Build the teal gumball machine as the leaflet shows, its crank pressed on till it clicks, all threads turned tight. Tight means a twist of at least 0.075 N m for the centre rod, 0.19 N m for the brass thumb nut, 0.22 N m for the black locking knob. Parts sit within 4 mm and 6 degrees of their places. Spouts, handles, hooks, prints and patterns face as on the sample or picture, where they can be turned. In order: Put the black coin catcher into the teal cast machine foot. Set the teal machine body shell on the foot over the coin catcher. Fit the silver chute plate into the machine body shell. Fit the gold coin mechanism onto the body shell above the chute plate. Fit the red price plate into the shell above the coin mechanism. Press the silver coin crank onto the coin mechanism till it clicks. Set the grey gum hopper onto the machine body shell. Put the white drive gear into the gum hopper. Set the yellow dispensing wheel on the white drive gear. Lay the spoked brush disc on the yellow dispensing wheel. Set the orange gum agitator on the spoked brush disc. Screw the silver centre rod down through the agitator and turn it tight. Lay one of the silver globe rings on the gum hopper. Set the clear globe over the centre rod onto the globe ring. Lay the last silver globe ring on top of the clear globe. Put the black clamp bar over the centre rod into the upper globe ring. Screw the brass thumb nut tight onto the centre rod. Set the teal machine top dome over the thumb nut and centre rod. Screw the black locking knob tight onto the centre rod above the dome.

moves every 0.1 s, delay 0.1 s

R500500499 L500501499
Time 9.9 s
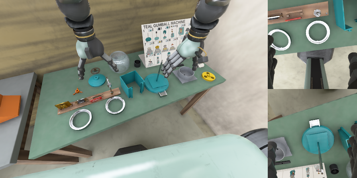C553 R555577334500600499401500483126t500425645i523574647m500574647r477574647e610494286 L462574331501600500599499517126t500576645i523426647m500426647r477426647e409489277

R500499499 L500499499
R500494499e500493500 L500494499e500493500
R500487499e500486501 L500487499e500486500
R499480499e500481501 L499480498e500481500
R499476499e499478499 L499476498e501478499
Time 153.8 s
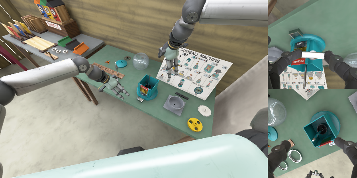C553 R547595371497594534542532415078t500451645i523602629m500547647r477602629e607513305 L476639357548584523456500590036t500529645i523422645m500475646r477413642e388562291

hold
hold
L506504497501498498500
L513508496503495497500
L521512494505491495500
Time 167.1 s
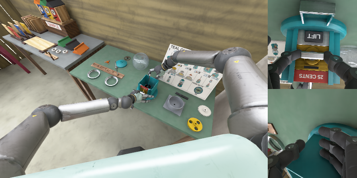C553 R539657399449585512570550449024t500478645i523520646m500520646r477520646e591557323 L516661358548558566419499559035t500527644i523422645m500475646r477411640e409599286

hold
R501500500
Rr500499500
hold
R500500500 Lt500477492m500536484
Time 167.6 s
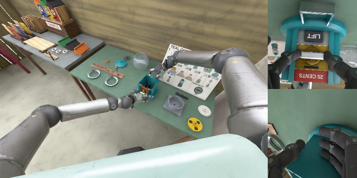C553 R540657399448585512570550449024t500478645i523520646m500520646r477521647e590557323 L515661358548557566419499559035t500527644i523422645m500475646r477411640e409599286

R503496504 Lt500492498m500513497
R507490509 Lt500501500m500500501
R507478509 L498501497m500499500
R505467507 L496501494t500501500
R504462504 L493501489m500500499
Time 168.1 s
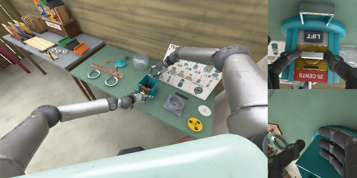C553 R543648403448585512570550449024t500478645i523520646m500520646r477520647e590552323 L514661357548557567419499559040t500529644i523422645m500472647r477411640e408599286

R502464501 L491499485t500502500m500499499
R501472501 L489489484t500507500i500492496m500493499r500496497
R500481501 L489477485t500508500i500486492m500492500r500493495
R500492500 L492470489i500486492r500490492
L495469493t500504501i500487491r500493494
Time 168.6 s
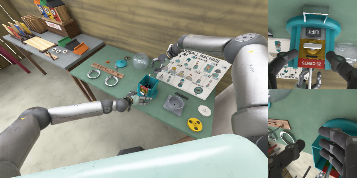C553 R544635405448585512570550449024t500478645i523520646m500520646r477520647e592544322 L509652350548557566419499559052t500535644i523411639m500466646r477405636e399596283

R500500499 L498473496i500489492r500496496e493488504
L499482498i500491493r500496497
L499491498
Li500496497r500496497
Li500497498r500496497
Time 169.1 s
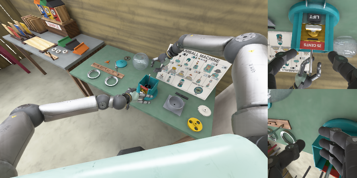C553 R543635404448585512570550449024t500478645i523520646m500520646r477520647e592544322 L509643349548557567419499559055t500538645i523399630m500465646r477402633e397592284

L500501500r500496496
Ri500501500m500501500r500501500
Rt500488503i500513503m500513503r500512503 Lr500496496
Rt500461502i500534504m500533504r500539502 Lr500497498
Rt500435491i500567492m500567492r500564493
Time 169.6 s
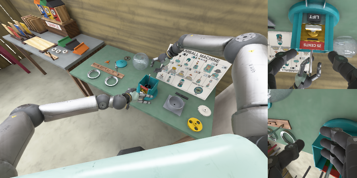C553 R543635404448585512570550449045t500468647i523531649m500531649r477532650e592544322 L509643349548557567419499559055t500538645i523397629m500465646r477401632e397592284

Rt500435482i500564485m500564485r500567481 Lr500496496
Ri500549479m500550479r500548479 Lr500498498
Rt500471482i500525484
Rt500484488i500513490m500513490r500511492
hold
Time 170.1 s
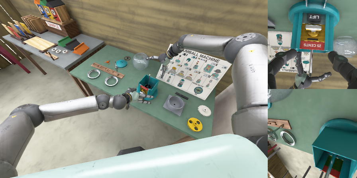C553 R544635404448585512570550449126t500406632i523599631m500599631r477600630e592544322 L509643349548557567419499559055t500538645i523397629m500465646r477398629e397592284

hold
R499498497501498498500t500513510i500495503m500495503r500494503 L492499497499500502500
R499495494503497496500t500509509i500491506m500491506r500490506 L482498495497499504500
R499492491505496494500t500510509i500488508m500488508r500488508e508489496 L470496494495498506500
R499490490506495492500t500508506i500488508m500488508r500489507e509487495 L462495491494499508500
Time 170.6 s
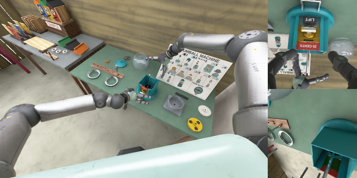C553 R543633402452587514574548454126t500408635i523594634m500594634r477593634e594541321 L501643347544563564418498558055t500538645i523397629m500465646r477398629e393589283

R499488489507493490500t500510506i500489507m500489507r500488508e507487495 L456494491493499509500
R499487487508492488500t500511507i500491506m500491506r500490507e508486494 L453494491492498510500
R499485487508492488500t500511507i500491506m500491506r500490507e507484494 L451493491492497511500
R499486487508493489500t500504502i500495503m500495503r500495503 L451494490492498511500
R498488488507494490500t500504502i500494503m500494503r500494503 L451494490492498511500
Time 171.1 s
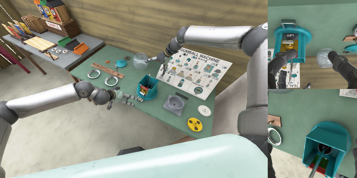C553 R543626396469592522589537472126t500420643i523581643m500581643r477579644e599533318 L475639343529577556418490556055t500538645i523397629m500465646r477398629e382577280

R499490490506494491500t500501500i500498501m500497501r500497501e503494497 L451495490491498511500
R500493492505496493500t500511505i500493503m500493503r500493503e503498498 L451494490491498511500
R500496494503497495500t500499500i500498501m500498501r500498501 L452494490492497511500
Rt500501501i500497502m500498502 L452494490492497511500e488471496
R499499498t500510504i500493503m500494503r500494502 L452494490492498510500e488462495
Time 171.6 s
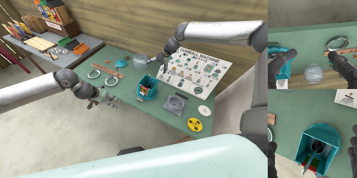C553 R543622393478594527594528481126t500424644i523576645m500576645r477574646e600530316 L448635337510589545418482555055t500538645i523397629m500465646r477398629e374564276

Rt500499500i500499501m500499501r500501500 L455494491492498510500e491463496
Rt500499500 L460495492493498509500e494467496
L470497494494498507500e495474498
Re500501500 L480498495496499505500e499481499
R500501499501500500500t500499499 L490500497e499491500
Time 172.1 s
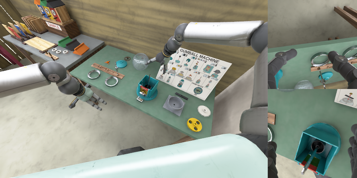C553 R543623393477594527594528481126t500424645i523574647m500574647r477575646e600530316 L429634333497594534419477555055t500538645i523397629m500465646r477398629e371549274

hold
R500498500
hold
hold
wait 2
R500501499
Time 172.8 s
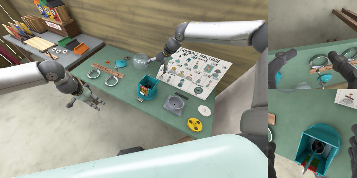C553 R543622393478594527594528481126t500424644i523574647m500574647r477575646e600530316 L428633333496594534420477555055t500538645i523397629m500465646r477398629e370548274

hold
hold
hold
B500502497
B502507489
B504515477
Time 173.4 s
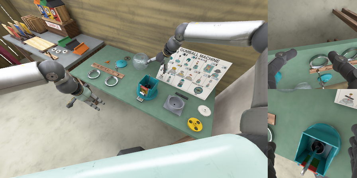C553 R543622393477594527594528481126t500424644i523574647m500574647r477575646e600530316 L428633333496594534420477555055t500538645i523397629m500465646r477398629e370548275

B506523465
R498500499 B508530453
B509535445
B511539437
B513543430
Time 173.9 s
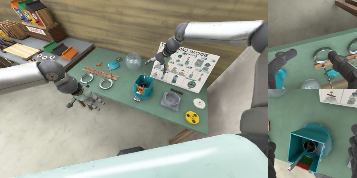C553 R543622393478594527594528481126t500424644i523574647m500574647r477575646e600530314 L428633333496594534420477555055t500538645i523397629m500465646r477398629e369548277

B514546427
B514547425
B513547425
B513546426
L501500499 B512543431
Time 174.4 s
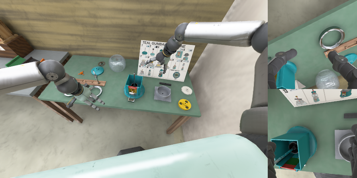C553 R543622393478594527594528481126t500424644i523574647m500574647r477575646e601530314 L429633333496594534420477555055t500538645i523397629m500465646r477398629e370548277

B512539437
B510533446
B508529453
B505522464
B503515477
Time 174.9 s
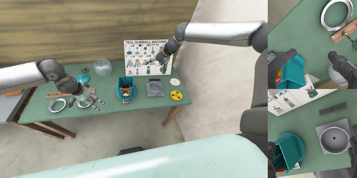C553 R543622393478594527594528481126t500424644i523574647m500574647r477575646e601530315 L429633333496594534420477555055t500538645i523397629m500465646r477398629e370548275

B502507489
hold
hold
hold
hold
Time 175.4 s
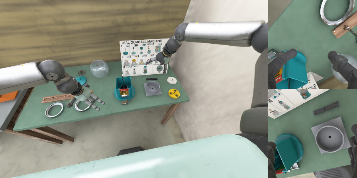C553 R543622393477594527594528481126t500424644i523574647m500574647r477575646e600530316 L428633333496594534420477555055t500538645i523397629m500465646r477398629e370548274

hold
hold
hold
R500506497502499499500
R500513494504497497500
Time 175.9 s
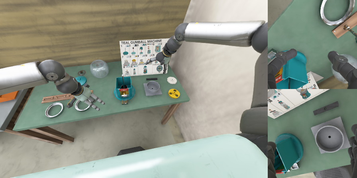C553 R543622393478593528594528481126t500424644i523574647m500574647r477575646e601530316 L429633333496594534420477555055t500538645i523397629m500465646r477398629e370548274

R501521492506496495500
R501527490508495493500e505514500
R501534487510494492500e505520501
R501536487511493491500e504520501
R501537486511492491500e503521501
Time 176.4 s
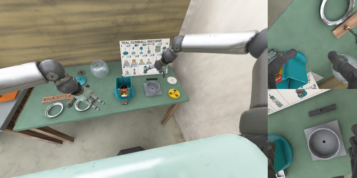C553 R543637389486591539598518494126t500424644i523574647m500574647r477575646e603538316 L429633333496594534420477555055t500538645i523397629m500465646r477398629e370548274

R500537486511493491500e503526500
R501533488510494492500e501524502
R501529489509494493500e501521500
R500521492507495495500e501519498
R501515494504497497500e503515498
